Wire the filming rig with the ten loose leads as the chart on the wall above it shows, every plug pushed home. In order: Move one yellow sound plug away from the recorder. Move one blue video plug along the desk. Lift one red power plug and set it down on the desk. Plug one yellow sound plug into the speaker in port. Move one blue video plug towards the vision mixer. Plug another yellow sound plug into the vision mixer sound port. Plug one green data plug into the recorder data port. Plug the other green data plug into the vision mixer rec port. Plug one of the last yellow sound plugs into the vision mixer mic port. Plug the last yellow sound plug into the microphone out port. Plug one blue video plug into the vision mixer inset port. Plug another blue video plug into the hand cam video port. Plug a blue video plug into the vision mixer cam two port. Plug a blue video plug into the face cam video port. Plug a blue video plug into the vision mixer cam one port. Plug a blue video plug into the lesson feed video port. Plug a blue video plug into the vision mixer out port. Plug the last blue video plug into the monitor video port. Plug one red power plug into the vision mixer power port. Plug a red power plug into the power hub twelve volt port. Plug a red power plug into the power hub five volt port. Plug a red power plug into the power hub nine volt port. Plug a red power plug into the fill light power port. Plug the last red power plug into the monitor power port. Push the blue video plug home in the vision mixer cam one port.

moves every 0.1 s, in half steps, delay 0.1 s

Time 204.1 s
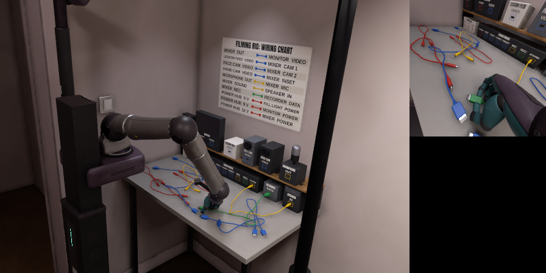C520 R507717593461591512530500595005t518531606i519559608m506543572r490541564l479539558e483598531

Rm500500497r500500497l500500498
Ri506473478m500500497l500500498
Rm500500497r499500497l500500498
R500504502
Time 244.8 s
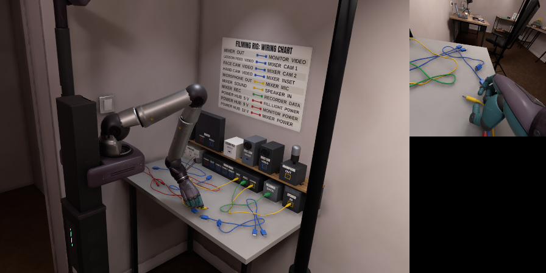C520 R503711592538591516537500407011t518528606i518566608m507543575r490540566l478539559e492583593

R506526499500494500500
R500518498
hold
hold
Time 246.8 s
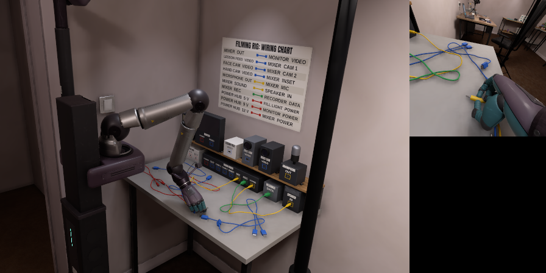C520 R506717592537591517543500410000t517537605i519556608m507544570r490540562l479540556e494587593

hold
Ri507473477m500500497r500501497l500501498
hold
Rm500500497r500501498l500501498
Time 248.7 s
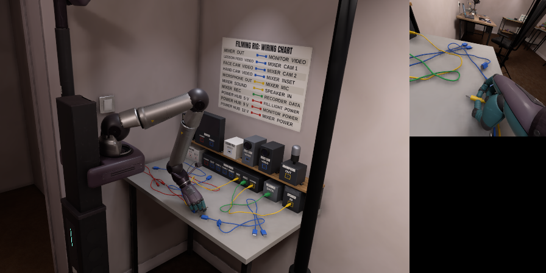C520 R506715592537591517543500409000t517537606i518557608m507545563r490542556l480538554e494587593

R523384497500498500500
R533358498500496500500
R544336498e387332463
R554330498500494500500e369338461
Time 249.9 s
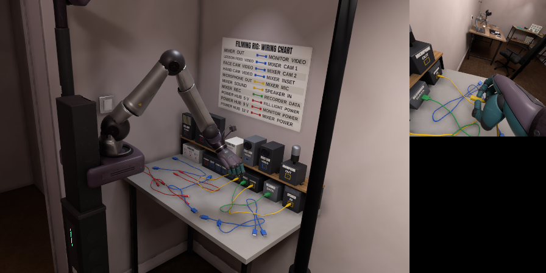C520 R547669592532592520553500415000t517537606i518557608m507545563r490542556l480538554e469548582

R684518496498484501500
R673532497498486501500
R648542502498488500500
R619544509498492500500
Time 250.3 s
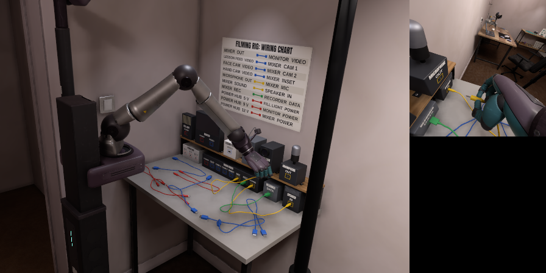C520 R576672592529593522560500420000t517537606i518557608m507545563r490542556l480538554e481561578

R581534513
R550522514
R524512510
hold
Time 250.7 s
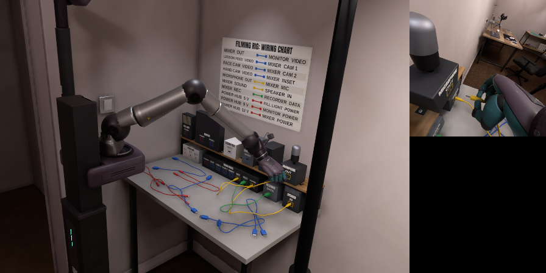C520 R589677593528593522562500422000t517537606i518557608m507545563r490542556l480538554e490574577

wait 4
R498498501
hold
R497496503
hold
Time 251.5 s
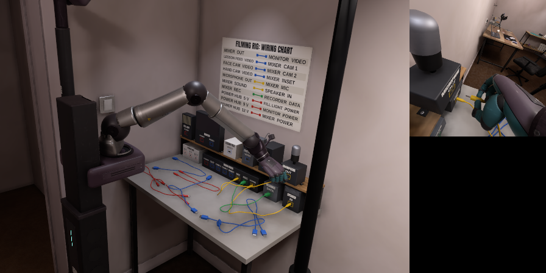C520 R590678594529593522562499421000t517537606i518557608m507545563r490542556l480538554e491576578

hold
hold
R505498505
R511498513502498499500
R523498524503498497500
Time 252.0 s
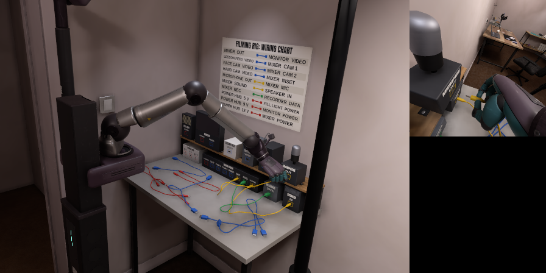C520 R591677594529593522562499421000t517537606i518557608m507545563r490542556l480538554e491576578

R530498530505500495500
R532498530
R525498524
R516498518
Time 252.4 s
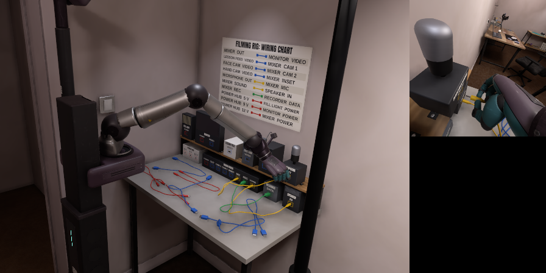C520 R595677598530592524562500422000t517537606i518557608m507545563r490542556l480538554e492580579

R509496512500500498500
hold
hold
hold
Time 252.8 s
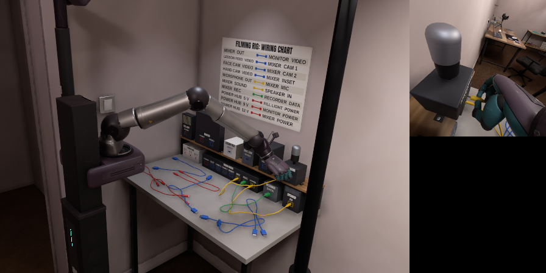C520 R597677600531592524562500421000t517537606i518557608m507545563r490542556l480538554e493582580

R498498501503502497500
R493498496503504497500
R495500497503504497500
R497500495
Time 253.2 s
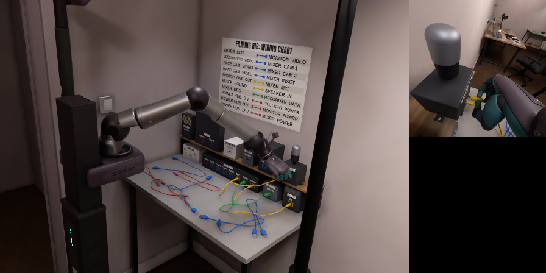C520 R597677601532591525561500421000t517538606i518557608m507545563r490542556l480538554e493582581

R501500496
R502498499
R502496500
R500492500
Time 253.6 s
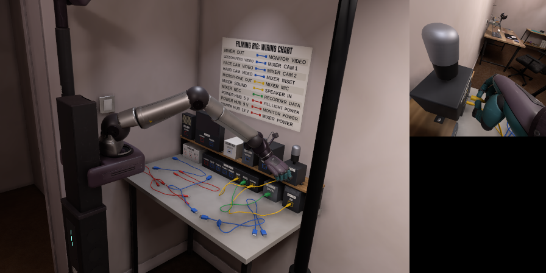C520 R597678600533591525560500420000t516538606i518556608m507545563r490542556l480538554e493582581

R497492503
R495494505
R494498507
R493502504
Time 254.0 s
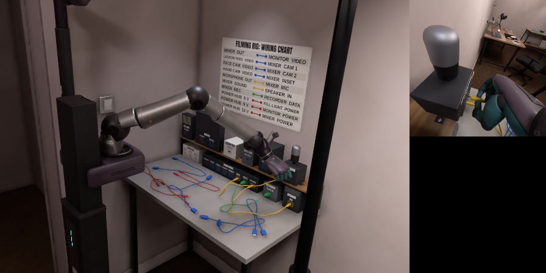C520 R597677600533591525560500420000t517538606i518557608m507545563r490542556l480538554e493582581

R495504503
R498506500
R501504496
R503500495
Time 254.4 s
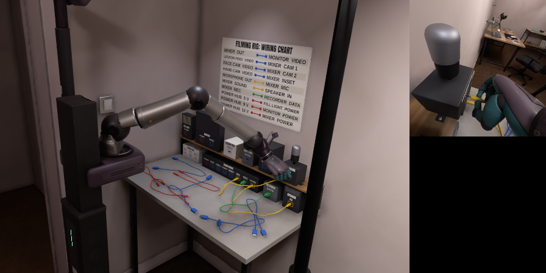C520 R597678601533591525560500420000t517538606i518557608m507545563r490542556l480538554e493582581

R501496496
R500494500
R499494504
R501494504
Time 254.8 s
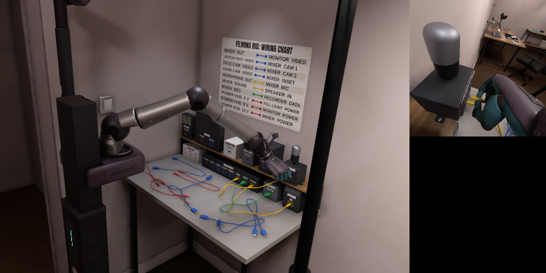C520 R597678601533591525560500420000t517538606i518556608m507545563r490542556l480538554e493582581

hold
hold
hold
R501494504
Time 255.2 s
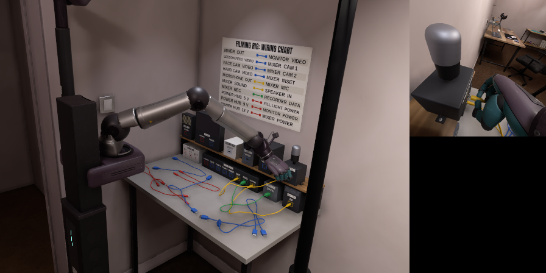C520 R598678601533591525560500420000t516538606i518556608m507545563r490542556l480538554e493582581

R503494507
R506494510
R507494514500498500500
R510492517
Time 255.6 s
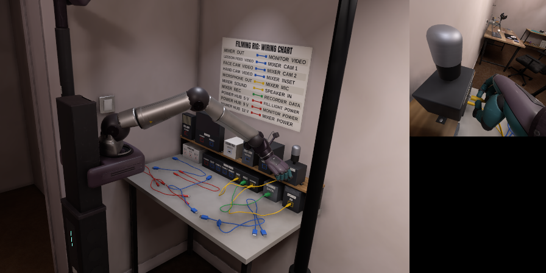C520 R598677601533591525560500420000t516538606i518556608m507545563r490542556l480538554e494583581

R512492519
R511492521
R511492521
R509492523
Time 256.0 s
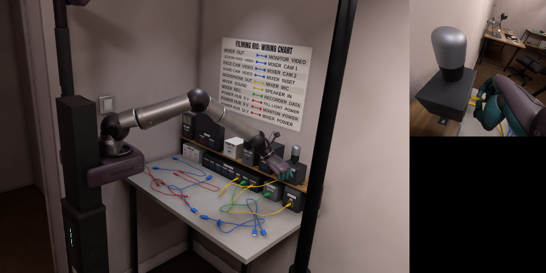C520 R599677602532591524560500420000t514538605i518557608m507545563r490542556l480538554e494584581

hold
hold
hold
hold
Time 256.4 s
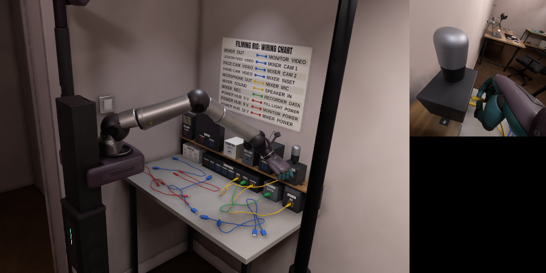C520 R600677602533591524560500420000t513538605i518557608m507545563r490542556l480538554e494585582

R505492522
hold
R505492524
hold
R505492524
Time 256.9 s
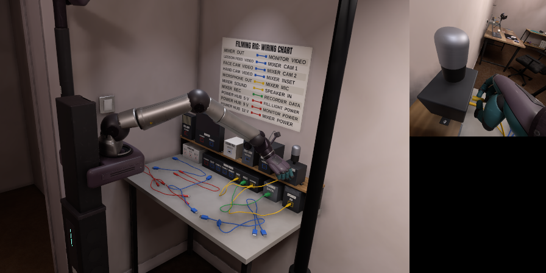C520 R600677602533591524560500420000t513539605i518557608m507545563r490542556l480538554e494585582

hold
hold
hold
R498494510
R496496501
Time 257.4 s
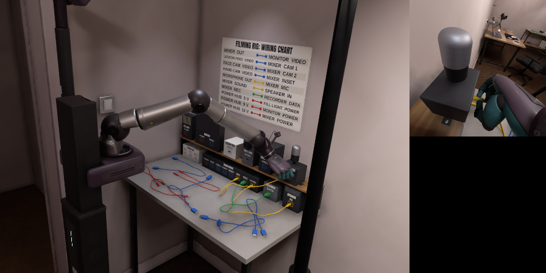C520 R600677603533591524560500420000t513539605i518557609m507545563r490542556l480538554e495585582

R495496497
R493498494500500500500
hold
R495496497
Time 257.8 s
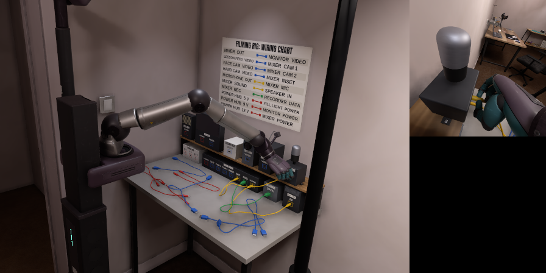C520 R600678603533591525560500420000t515538605i518557608m507545563r490542556l480538554e494585582

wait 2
Rt503513491i503484490l500500501
Rt499500500i500499500l500500501
Rt500498500i500502500l501500500
Rt500496500i499505500l501500500
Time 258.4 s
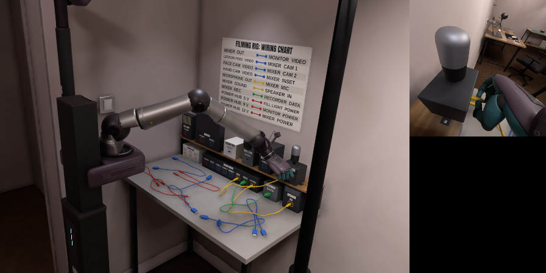C520 R600677603532591525560500420000t515537606i519557609m507545563r490542556l479538554e494585582

Rt501495500i499505499m500499503r500499502l500500501
Rt501496500i499504499m500500506r500497503l500500503
Rt502498500i500501499m500499507r500499506
Rt502500501m499500506
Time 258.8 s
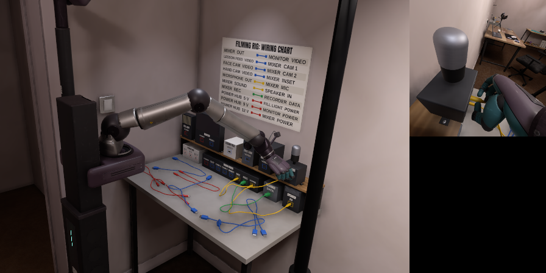C520 R600677602533591525560500420006t516532606i518562608m507544566r490541558l479538555e494584581

Rm499500505r500500503l500500501
Rr500500502l500500501
Rm500500502r500500502
Rl500501501
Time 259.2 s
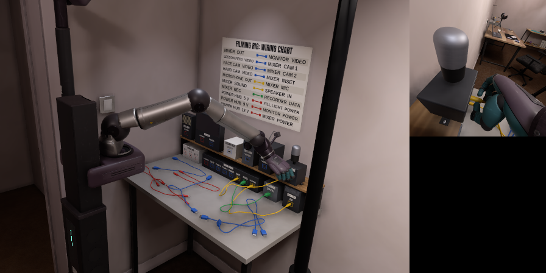C520 R600677602533591525560500420006t517532607i518562608m506544573r491540563l479538558e494584581

Rm500500501r500500502
Rr500500502l500501501
hold
R496496499t500496500i499503500
R495492497
R488484491
R475472482
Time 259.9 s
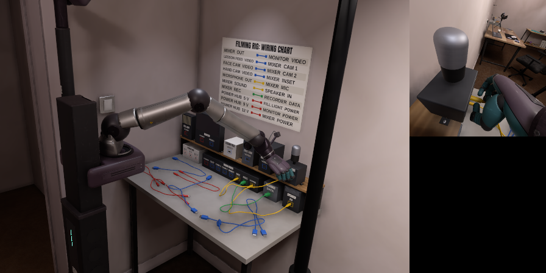C520 R599677602533591525560500420009t517530607i518564608m506544574r491540566l479539559e494584581

R454464467
R427460450
R396468435500498500500
R367482426500496500500
